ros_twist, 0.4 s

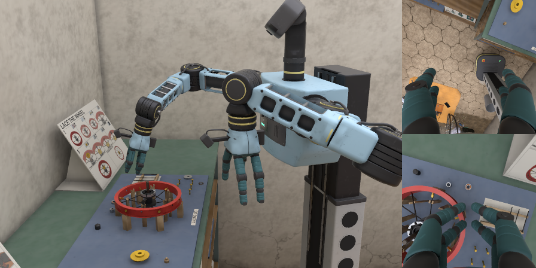R 532 -223 139, 29 -7 -95, -6 -100 5, 8, tips 19 -13 131, 19 12 130, -19 12 130, -19 -12 130. L 331 340 293, 0 0 -100, 0 -100 0, 112, tips 19 66 131, 19 -66 131, -19 -66 131, -19 66 131. Base. Camera 616 1159 683, -22 -93 -30, -97 24 -2

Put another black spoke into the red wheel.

right_twist: {linear: {x: -0.058, y: -0.243, z: -0.015}, angular: {x: 0.07, y: -0.16, z: -0.44}}
right_gripper: {position: 0.009}
right_thumb: {thumb_x: 0.000, thumb_y: 0.000, thumb_z: 0.000}
right_index: {index_x: 0.000, index_y: 0.000, index_z: 0.000}
right_middle: {middle_x: 0.000, middle_y: 0.000, middle_z: 0.002}
right_ring: {ring_x: 0.000, ring_y: 0.000, ring_z: 0.000}
left_twist: {linear: {x: 0.000, y: 0.000, z: 0.000}, angular: {x: 0.00, y: 0.00, z: 0.00}}
left_gripper: {position: 0.112}
left_thumb: {thumb_x: 0.000, thumb_y: 0.000, thumb_z: 0.000}
left_index: {index_x: 0.000, index_y: 0.000, index_z: 0.000}
left_middle: {middle_x: 0.000, middle_y: 0.000, middle_z: 0.000}
left_ring: {ring_x: 0.000, ring_y: 0.000, ring_z: 0.000}
cmd_vel: {linear: {x: 0.000, y: 0.000}, angular: {z: 0.000}}
